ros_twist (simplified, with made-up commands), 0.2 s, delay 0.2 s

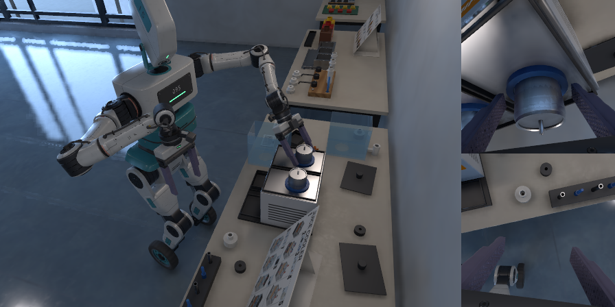R 424 -300 1036, 15 -2 -99, -10 -100 0, 100. L 669 136 933, 61 -14 -78, 22 98 0, 100. Base. Camera 1040 -854 1809, -46 62 -63, 83 56 -6

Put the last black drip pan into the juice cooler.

right_twist: {linear: {x: 0.000, y: 0.000, z: 0.000}, angular: {x: 0.00, y: 0.00, z: 0.00}}
right_gripper: {position: 0.100}
left_twist: {linear: {x: -0.152, y: 0.124, z: 0.082}, angular: {x: 0.03, y: 0.15, z: -0.01}}
left_gripper: {position: 0.128}
cmd_vel: {linear: {x: 0.000, y: 0.000}, angular: {z: 0.00}}
